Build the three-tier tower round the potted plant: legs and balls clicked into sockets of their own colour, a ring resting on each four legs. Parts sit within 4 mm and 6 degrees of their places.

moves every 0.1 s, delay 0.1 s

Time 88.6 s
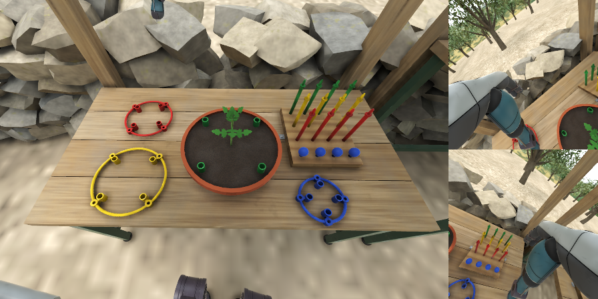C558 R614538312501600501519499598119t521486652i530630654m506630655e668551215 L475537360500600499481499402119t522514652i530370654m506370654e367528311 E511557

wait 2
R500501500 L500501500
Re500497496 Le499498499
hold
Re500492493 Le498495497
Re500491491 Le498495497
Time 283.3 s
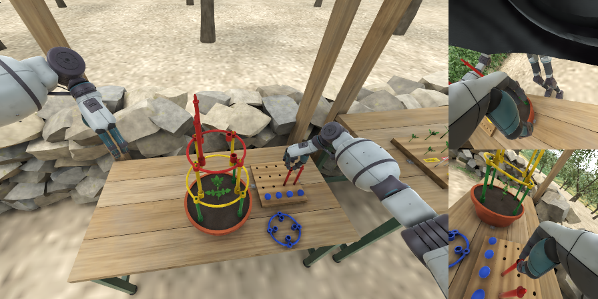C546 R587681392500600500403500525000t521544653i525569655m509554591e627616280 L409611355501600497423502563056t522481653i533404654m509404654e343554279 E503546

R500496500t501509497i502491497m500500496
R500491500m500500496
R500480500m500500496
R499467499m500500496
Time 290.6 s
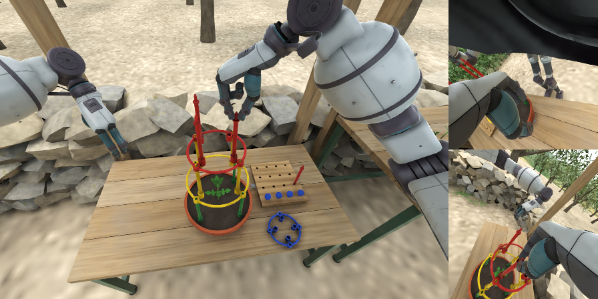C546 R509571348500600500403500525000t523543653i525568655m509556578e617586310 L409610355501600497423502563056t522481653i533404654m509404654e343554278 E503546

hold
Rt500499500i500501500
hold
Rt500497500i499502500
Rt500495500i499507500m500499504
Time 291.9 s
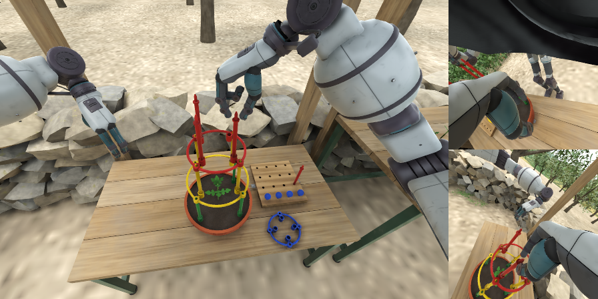C546 R509569348500600500403500525008t521538653i523578655m509554590e616584311 L409611355501600497423502563056t522481653i533404654m509404654e343554279 E503546

R509468505
R520470511
R531481516
R541496521
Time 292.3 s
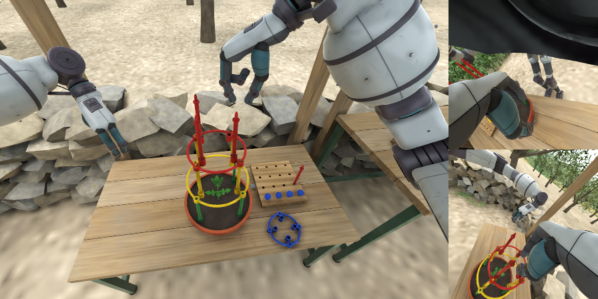C546 R515557351500600500403500525007t521538653i523578655m509554592e619577313 L409611355501600498423502563056t522481653i533404654m509404654e343554279 E503546

R546509523
R546523524
R543531522
R539537520
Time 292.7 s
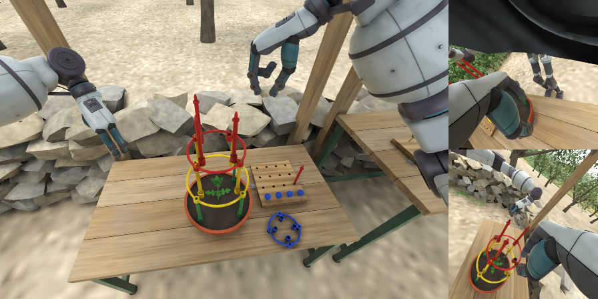C546 R533562360499600500403499525007t521538653i523578655m509554592e628581304 L409611355501600498423502563056t522481653i533404654m509404654e342554279 E503546

R536539518
R534543517
R532545515
R530547515
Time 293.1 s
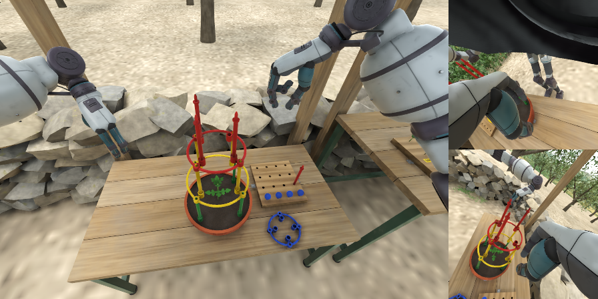C546 R548579367500600500403500525007t521538653i523578655m509554592e635589294 L409611355501600498423502563056t522481653i533404654m509404654e343554279 E503546

R528548514e513514477
R527549513
R527549513
R526550513
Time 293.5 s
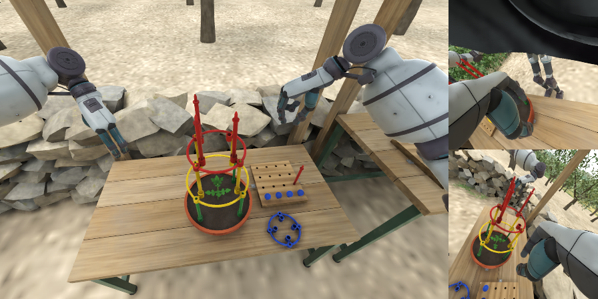C546 R560599373500600500403500525007t521538653i523578655m509554592e639595285 L409611355501600498423502563056t522481653i533404654m509404654e343554279 E503546

R525550512
R525550512
R525550512
R525550512
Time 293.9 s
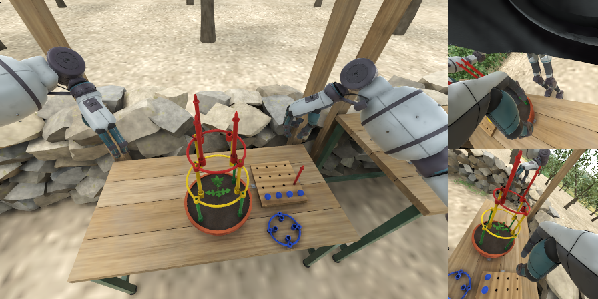C546 R571619378500600500403500525007t521538653i523578655m509554592e640601279 L409611355501600498423502563056t522481653i533404654m509404654e343554279 E503546

R524550512
R524550513
R525550513
R526549513
